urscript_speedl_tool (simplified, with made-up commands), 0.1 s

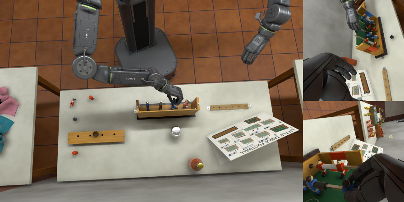R 112 1096 238, 8 82 -57, 99 0 14, 10, tips 11 27 104, 18 50 106, 3 50 106, -10 42 101, -23 45 91. L 442 956 416, 21 94 -27, 78 0 62, 50, tips 13 -8 105, 18 -71 105, 3 -71 105, -11 -71 102, -23 -73 92. Base. Camera 1946, 0 98 21, 100 0 0

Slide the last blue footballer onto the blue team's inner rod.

right: speedl(in_tool([0.026, 0.001, 0.022, 0.04, -0.62, 0.03]), a=5)
right: rq_move(255)
right: set_thumb([0.000, 0.000, 0.000])
right: set_index([0.000, 0.000, 0.000])
right: set_middle([0.000, 0.000, 0.000])
right: set_ring([0.000, 0.000, 0.000])
right: set_little([0.000, 0.000, 0.000])
left: speedl(in_tool([0.000, 0.000, 0.000, 0.00, 0.00, 0.00]), a=5)
left: rq_move(95)
left: set_thumb([0.000, 0.000, 0.000])
left: set_index([0.000, 0.000, 0.000])
left: set_middle([0.000, 0.000, 0.000])
left: set_ring([0.000, 0.000, 0.000])
left: set_little([0.000, 0.000, 0.000])
set_base([0.000, 0.000, 0.00])
